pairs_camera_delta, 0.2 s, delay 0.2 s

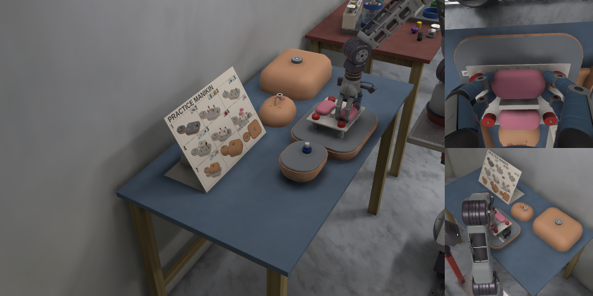R 476 -137 1796, 4 79 61, -57 52 -64, 82, tips 19 -49 147, 18 48 147, -18 48 147, -18 -50 147. Base. Camera 1108, -5 -80 -60

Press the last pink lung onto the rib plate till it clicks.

position x=+1 y=-7 z=-5 rotation rx=+0.0 ry=+0.0 rz=+0.0 grip=+4 thumb thumb_x=+0 thumb_y=-2 thumb_z=+0 index index_x=+0 index_y=+2 index_z=+0 middle middle_x=+0 middle_y=+2 middle_z=+0 ring ring_x=+0 ring_y=-2 ring_z=+0
